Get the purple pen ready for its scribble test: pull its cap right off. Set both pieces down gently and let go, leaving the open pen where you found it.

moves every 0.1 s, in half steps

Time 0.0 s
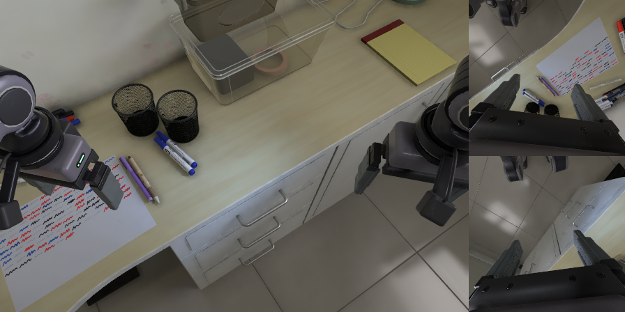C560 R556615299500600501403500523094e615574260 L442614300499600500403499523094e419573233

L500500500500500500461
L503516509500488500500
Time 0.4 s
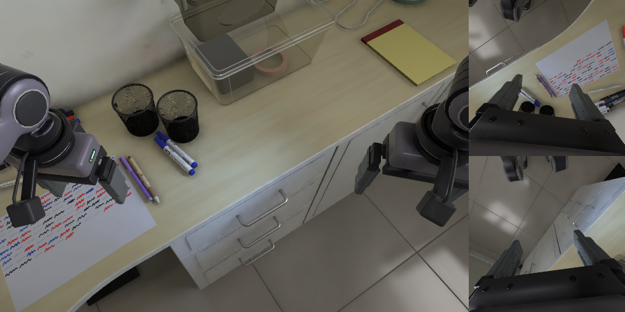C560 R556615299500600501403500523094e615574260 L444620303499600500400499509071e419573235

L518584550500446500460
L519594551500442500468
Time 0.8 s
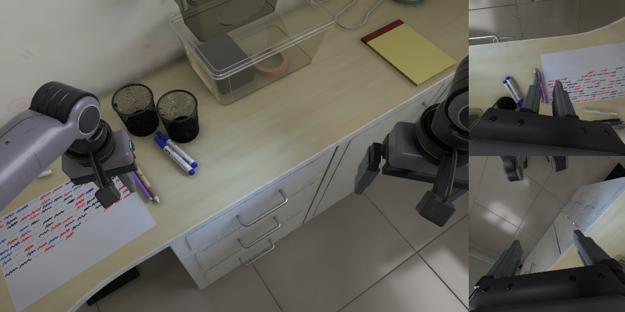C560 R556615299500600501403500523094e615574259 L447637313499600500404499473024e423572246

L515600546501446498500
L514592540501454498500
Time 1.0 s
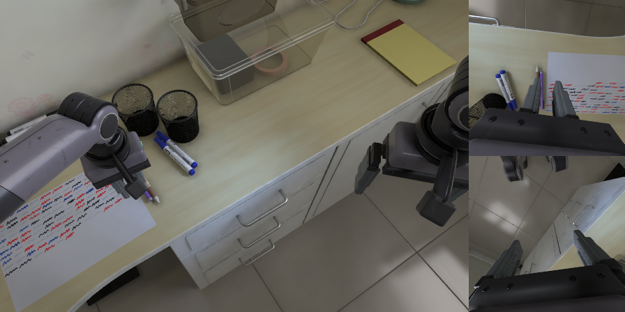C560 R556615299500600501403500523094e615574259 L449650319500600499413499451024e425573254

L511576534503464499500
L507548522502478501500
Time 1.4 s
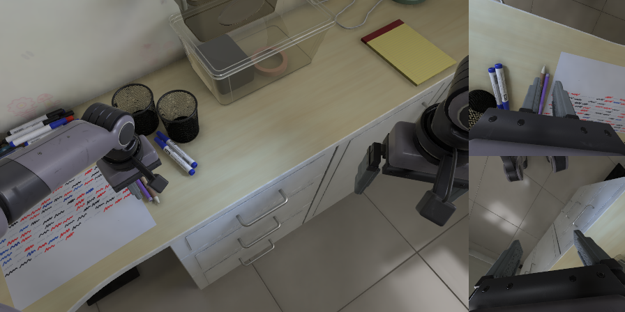C560 R556615299500600501403500523094e615574259 L451659323499600500420499440024e428575261

L500498500501500498500
L500500500
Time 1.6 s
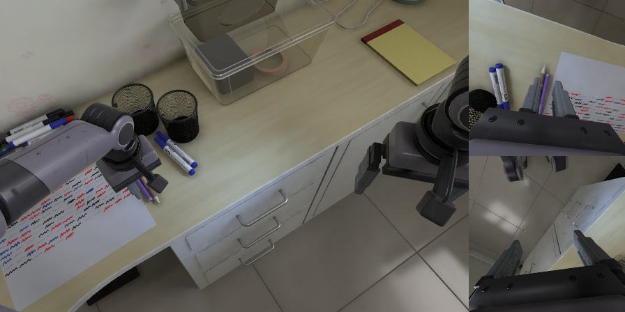C560 R556615299500600501403500523094e615574259 L451659323500600500420500440024e428575261

hold
L500510493
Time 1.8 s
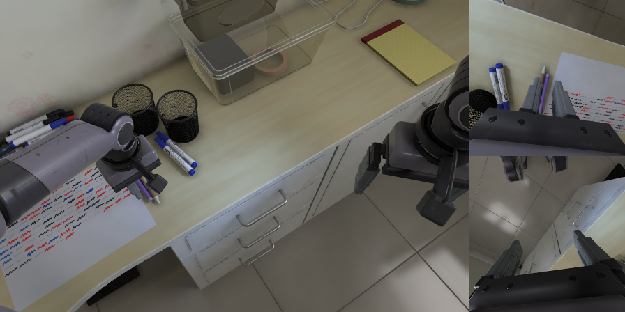C560 R556615299500600501403500523094e615574259 L451659323500600500420500440024e428575261

L500524478
L497538467500498500500e492502490
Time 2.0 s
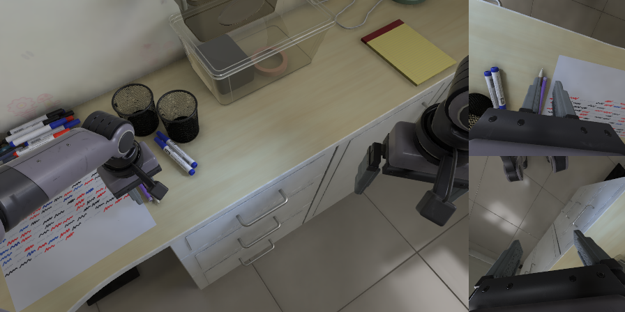C560 R556615299500600501403500523094e615574259 L451662320500600500420500440024e427576260

L497546465
L498544475500498500500
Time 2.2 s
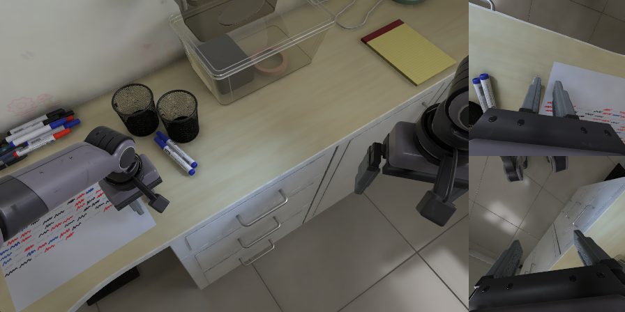C560 R556615299500600501403500523094e615574259 L450667316500600500421500439024e426576259

L500538486
L506524499
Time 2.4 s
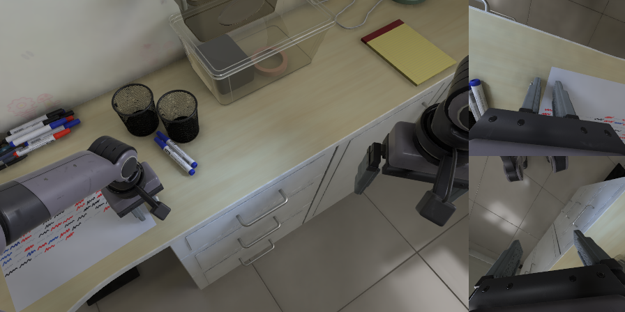C560 R556615299500600501403500523094e615574260 L450671315500600500421500439024e425577260

L512510510
L515502514
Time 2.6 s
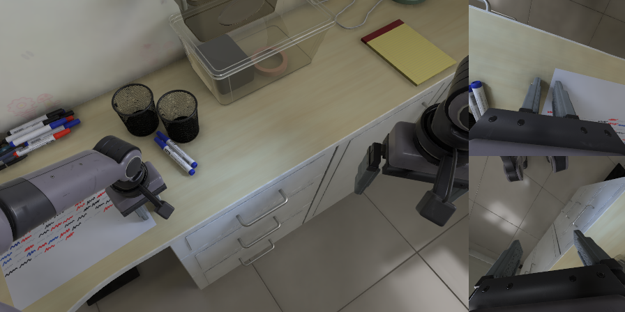C560 R556615299500600501403500523094e615574260 L452672317500600500421500439024e426578261

L516500513
L507500512
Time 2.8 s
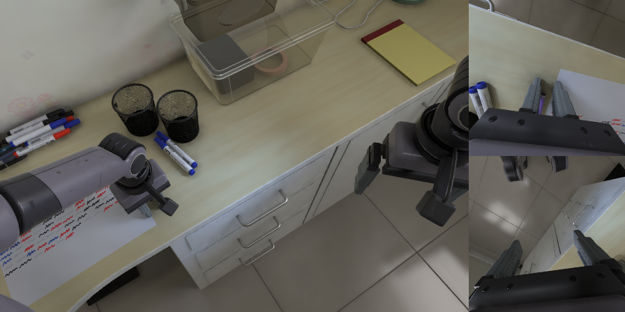C560 R556615299500600501403500523094e615574259 L453672318500600500421500439024e427578263

L493500514
L484500518
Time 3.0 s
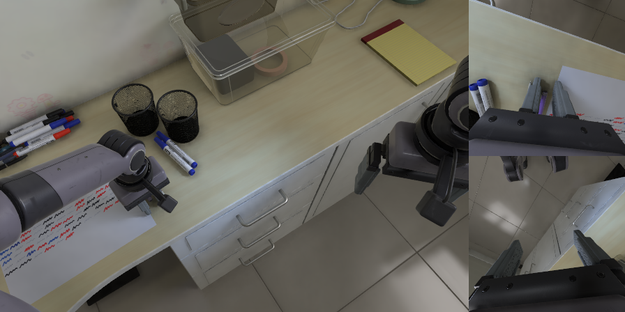C560 R556615299500600501403500523094e615574259 L452672320500600500421500439024e427578264

L482500517
L487500513
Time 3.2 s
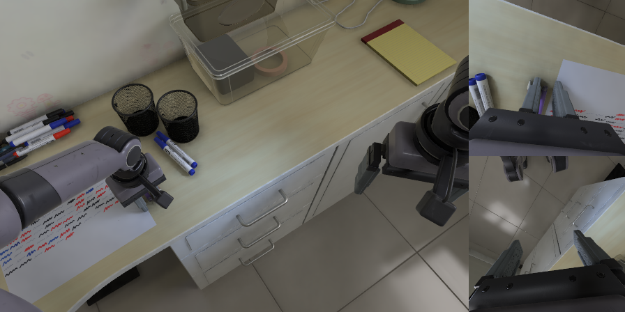C560 R556615299500600501403500523094e615574259 L450672321500600500421500439024e427579264

L493500507
hold
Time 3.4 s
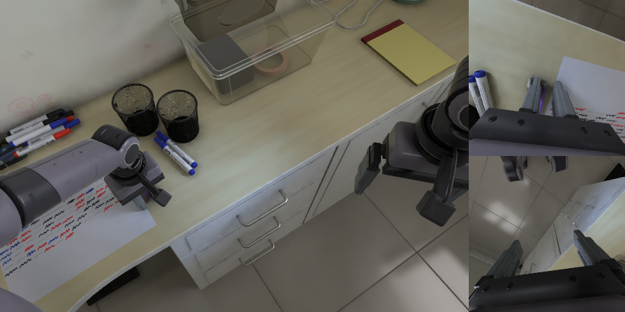C560 R556615299500600501403500523094e615574259 L450672322500600500421500439024e427580265

L500500500500500500476
hold
hold
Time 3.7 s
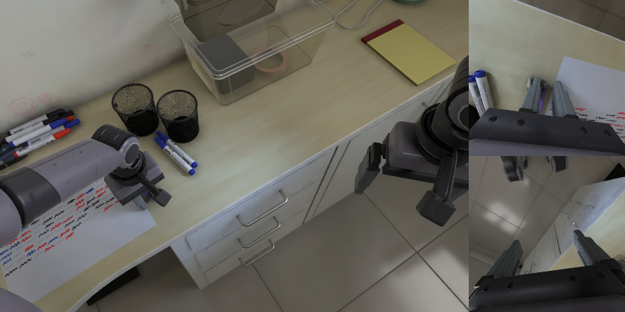C560 R556615299500600501403500523094e615574260 L450672322500600500421500439024e427580265

hold
hold
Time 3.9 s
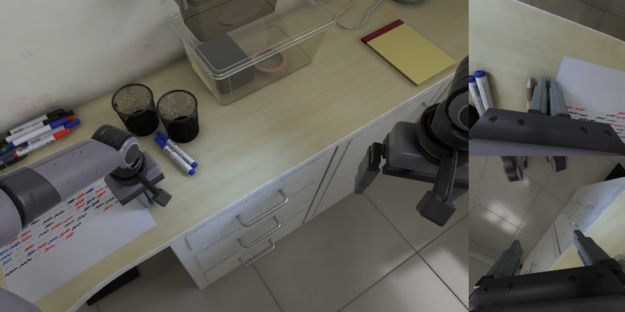C560 R556615299500600501403500523094e615574260 L450672322500600500421500439008e427580265

hold
R490506512502502508460 L500470500
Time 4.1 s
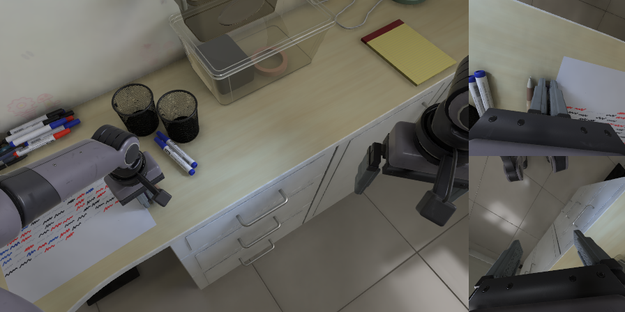C560 R556615299500600501403500523094e615574260 L450672322500600500421500439008e427580265

R479514525505504515460 L503440502502504501500
R472520536506506523460 L516426508509520508500
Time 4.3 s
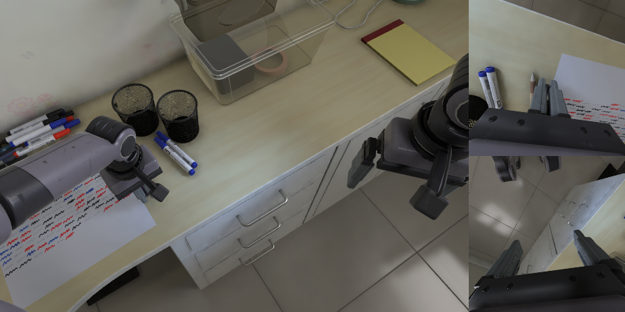C560 R553617302493600503403493525094e615576260 L450664322500600501419501441008e427578262

R464524544506508528500 L530434512515536514500
R464524548508510529500 L542458516520550520500e528460497
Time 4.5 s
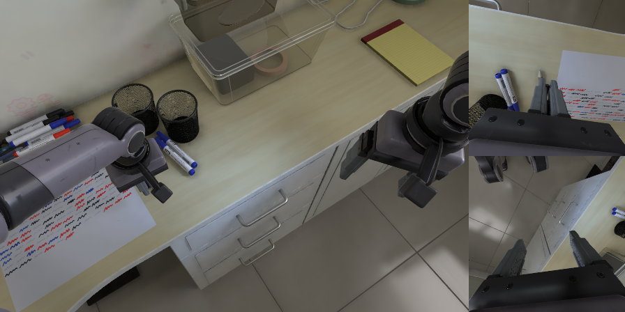C560 R549619307483598505406482527065e616579262 L454657324494599508411498454008e428574260

R461524549509510530460 L548484517523556520500e531464504
R461522549509508530474 L552498519525560521500e528476509
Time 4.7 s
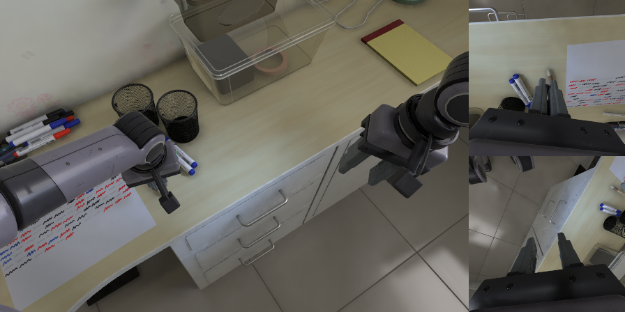C560 R545622312473596509409471530028e616582264 L459656326489598519404494473008e432569261

R461524549509508530500 L552498519525560521500e511496509
R462524547509508530500 L553496521525560521500e508498510
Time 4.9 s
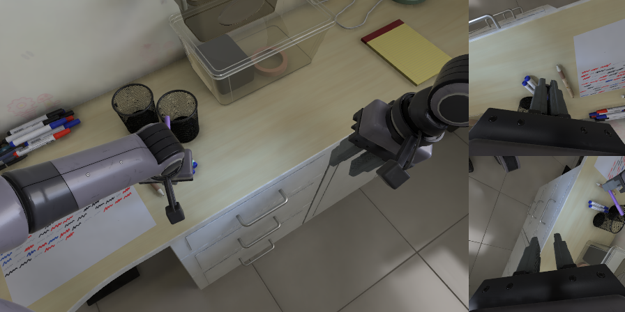C560 R542623316465593512412463531027e616586265 L463656327486595527401489489008e434569262

R464522548509510530500 L553496521526560519500e505504510
R464522548508510532500 L555496519526560522500e504508512
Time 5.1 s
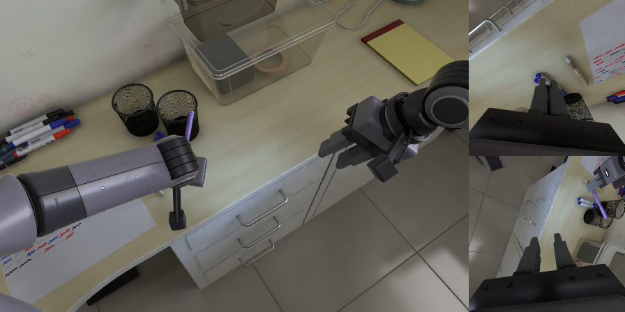C560 R537626322453587517420451533027e617590267 L471656330487590542403479515008e434569263

R462522547508508532500 L555494519526558522500e506504513
R462520547509508530500 L556494520525558521500e502510516
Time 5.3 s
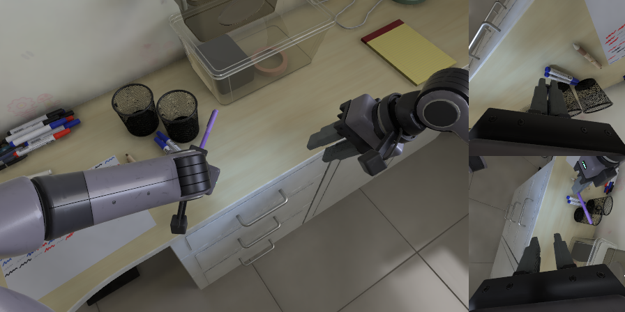C560 R533629327444581520427441534027e617595268 L476655332489584552411469532008e435569265

R464520548509508530500 L557494518525560521500e496520517
R464520548508508529500 L556496517525560521500
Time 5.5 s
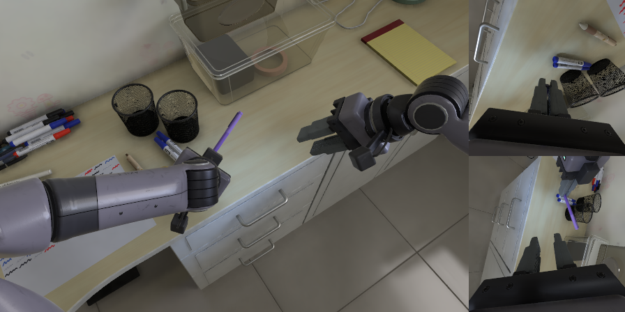C560 R529631333437574524434433534027e616599269 L483654334495579561423458548008e435571267

R467520548508508529500 L556494517526558519500
R470516538508508524500 L551494514522550517500
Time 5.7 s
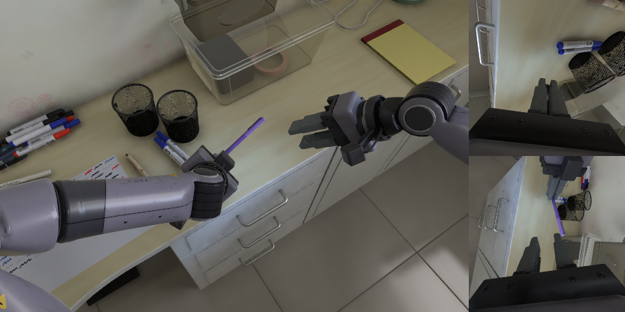C560 R526632336432568527441427534027e614605270 L487654335501574567433451556008e436572268

R479512529505506518500 L539496509517538514500
R488504514503504509500 L521498504509522508500
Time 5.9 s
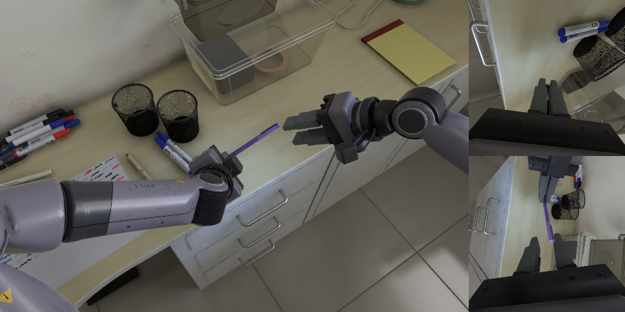C560 R524634340428563530447422534027e613608271 L492654336507570571445444562008e436573270

R497502505
hold
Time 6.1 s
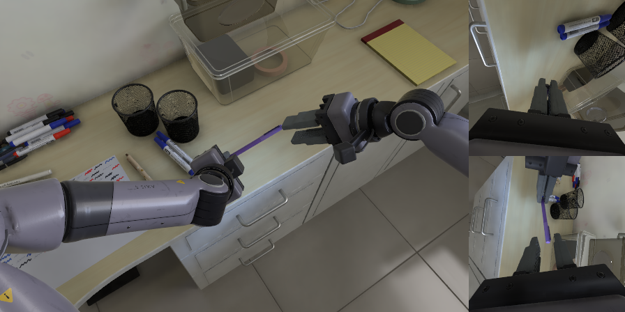C560 R524634340427561531448421534027e613609271 L492653337509569571448442563008e436573270

L499500502
R497504501
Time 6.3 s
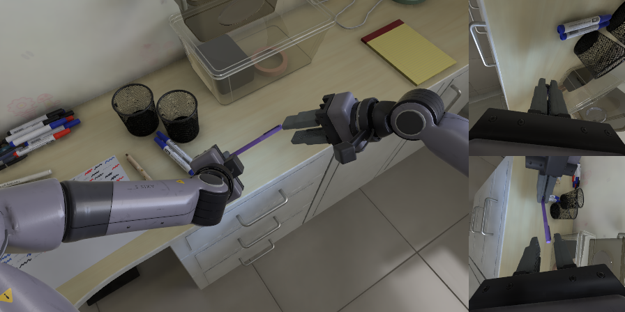C560 R524634340427561531448421533027e613609271 L492653337509569571448442563008e436573270

R482514505
R465528510
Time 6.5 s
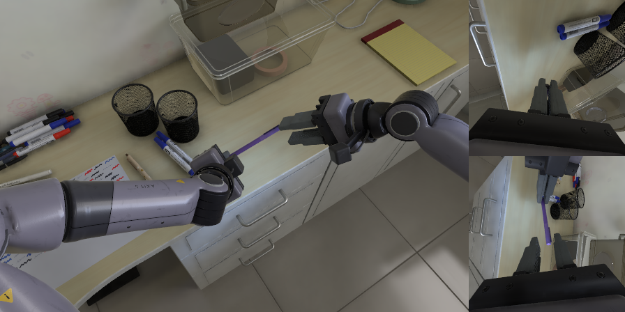C560 R521636341427561531448422533027e611609271 L492653337509569571448442563008e436573270

R461532513
R468526513
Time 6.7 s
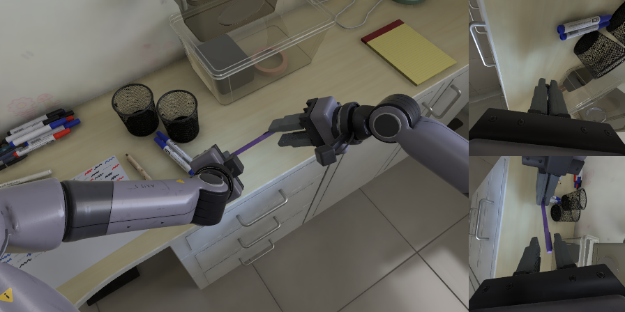C560 R518639342427562531448422534027e606611272 L492653337509569571448442563008e436573270

R482514510
R493506503
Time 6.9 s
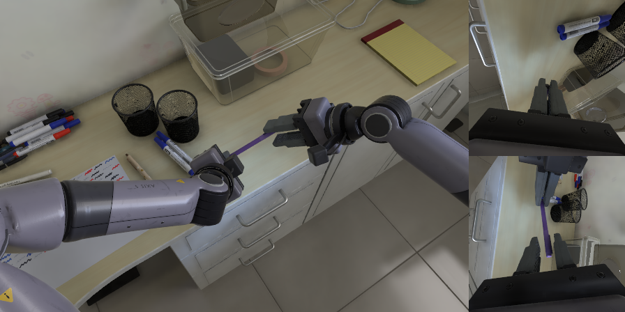C560 R515641343427562531448422534027e603613272 L492653337509569571448442563008e436573270

hold
R500500500500500500472
R500500500
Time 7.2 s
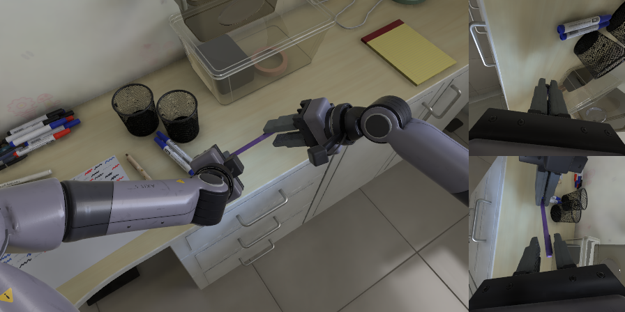C560 R515641343427561531448422534027e603613272 L492653337509569571448442563008e436573270

hold
hold
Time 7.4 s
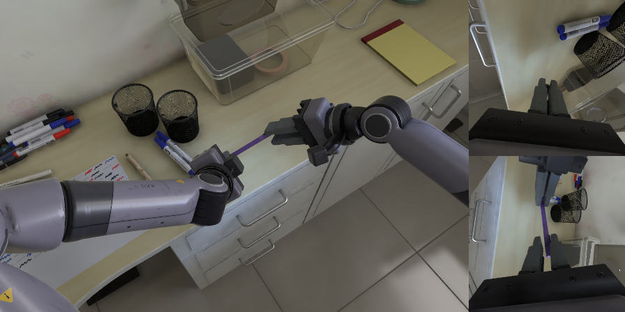C560 R515641343427561531448421534011e603613272 L492654337509570571448442563008e436573270

hold
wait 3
R503498502 L497502498
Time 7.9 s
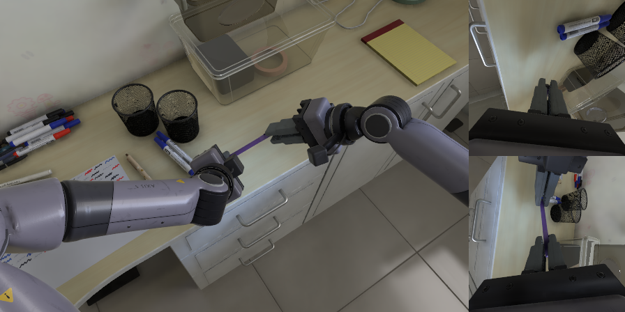C560 R515641343427561531448421534011e603613272 L492653337509569571448442563008e436573270

R508496503 L492504497
R514494507 L486506496
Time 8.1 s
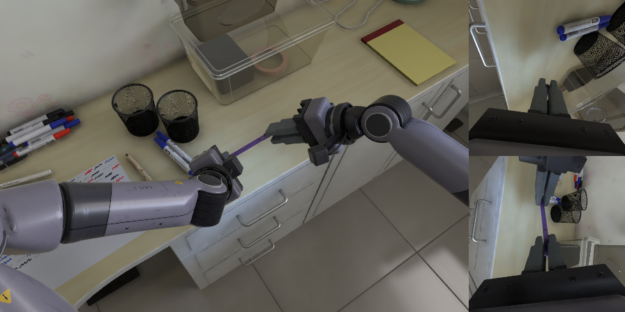C560 R515640343427561530448422533011e603613272 L492654337509569572448442563008e436573269

R522490510 L481510492
R523488508e512490500 L479512491
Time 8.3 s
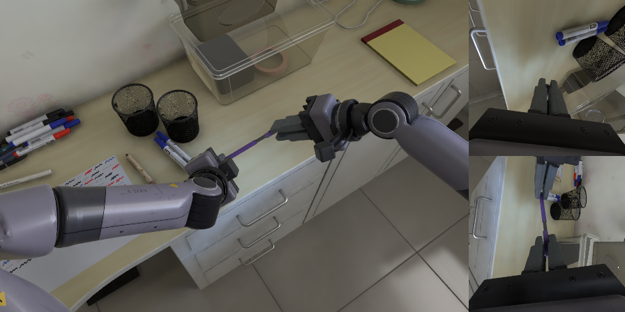C560 R518639344427561531448422534011e604612272 L490655336509569571448442563008e434574268

R530486510499502502500e520488499 L472514489501498498500
R535486516495506504500 L459518485498492496500
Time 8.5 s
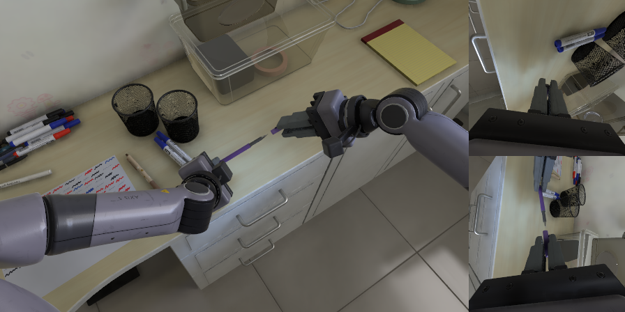C560 R522638345427561531449421535011e606611272 L486657334509569572447442562008e431576267

R541490522487514508500 L449520483493482493500
R532504524479528515500 L449514486484466487500
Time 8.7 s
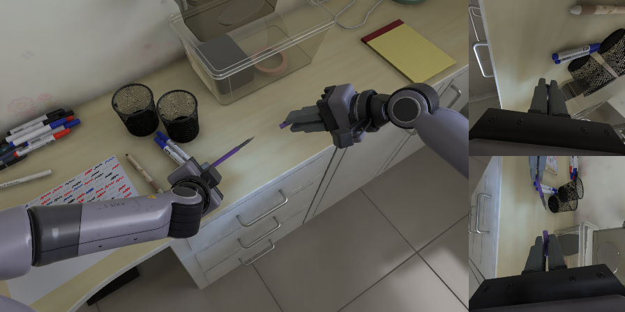C560 R526637348427560532454422542011e608611271 L480659333505572570440447560008e427579264

R522520524471538522500 L455508488478452483500
R516526523468542524500 L459504490476446482500
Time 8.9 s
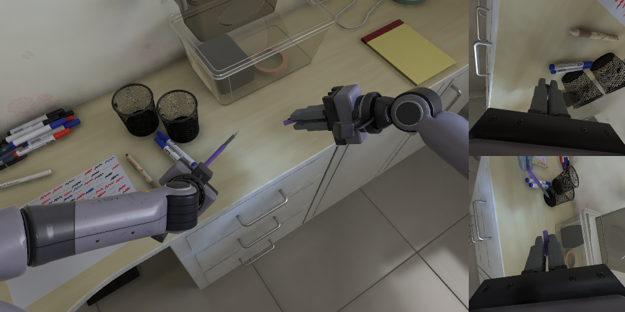C560 R528638350427558536464423553011e609612271 L477659332500576565430454554008e427578263

R516528523466544523500 L459504490477444480500
R516526523467544521500 L460502488477444480500
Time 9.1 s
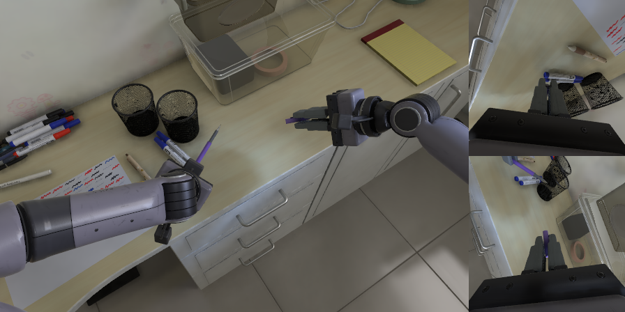C560 R530642353429557541485430570011e611614271 L471660330492582556414466538008e427577262

R518526524466544523500 L460502488477446480500
R518528524468544524500 L461502487477446480500
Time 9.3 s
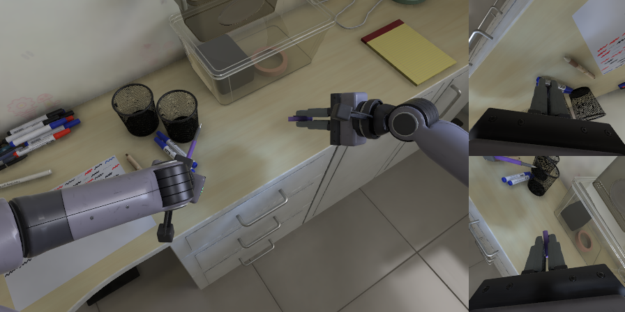C560 R532645355431556545503439579011e611615271 L467660329488587547406475522008e427576261

R518528524466544523500e501494498 L461504487477446480500
R517528521466544523500 L463502488476446482500
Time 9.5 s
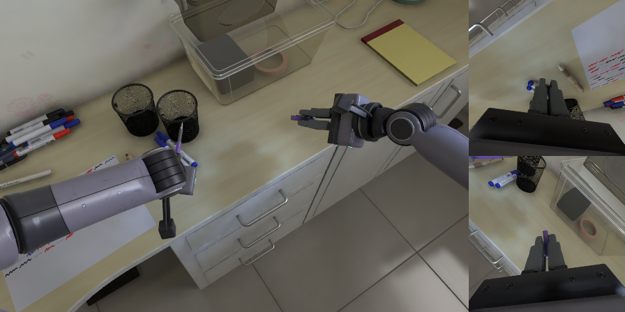C560 R534648358434556549521450584011e611615271 L463660327486592537401484505008e426577261

R518526524466544523500 L463502488476446482500
R518528524468544524500 L464502486477446480500
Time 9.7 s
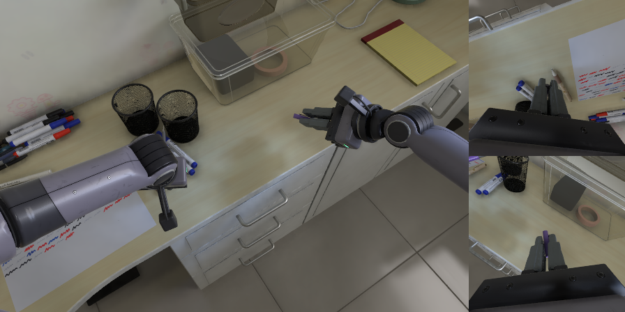C560 R536651360437557553538463585011e610614271 L459660326487596526401490486008e426578261

R519528522468544524500 L465502487477446480500
R519528522466544523500 L465502487477446480500
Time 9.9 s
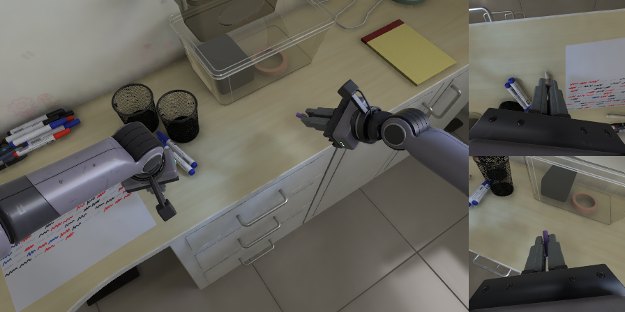C560 R538654363441558556554477581011e609614271 L456660324490598515406496467008e424580260

R519530522467542521500 L468504486477448480500
R513540516474536519500 L470518488480452482500
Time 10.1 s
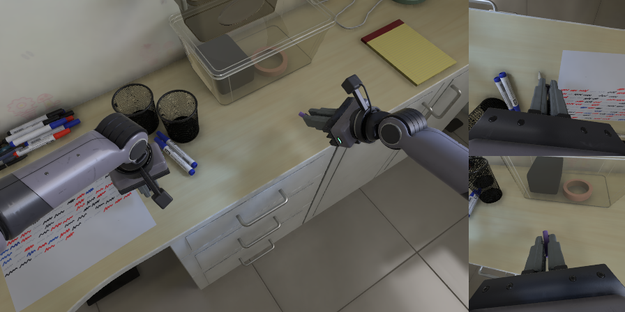C560 R539657365444560557567491574011e607615272 L452661323496600506413500450008e423582260

R511550512480528513500 L478532490484462487500
R507554507488516507500 L487542494490478493500
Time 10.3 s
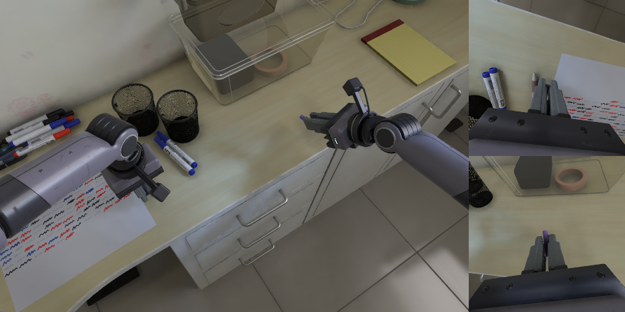C560 R540663366447562558573499568011e605617272 L450665322500600500420500440008e422584260

R501546503 L494544498
R500534500 L500536500
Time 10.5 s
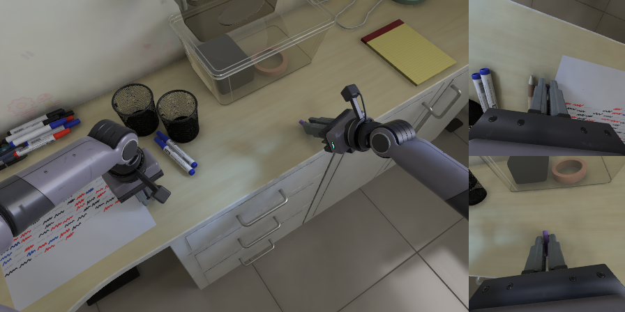C560 R540667366447562558574500567011e603620271 L450670322500600499421500438008e422586262

R500522500 L500524500
L500510500
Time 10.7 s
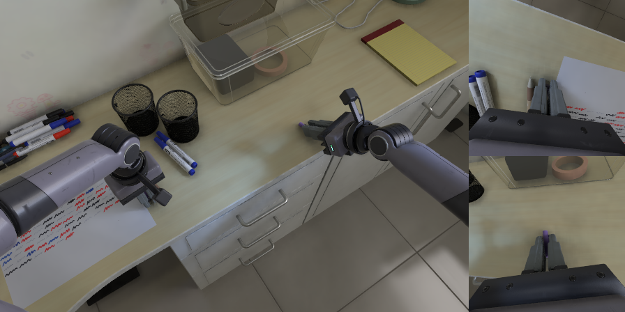C560 R540669366447562559574500567011e602622271 L450672322500600500421500439008e422586263

R500502500
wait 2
R500506500
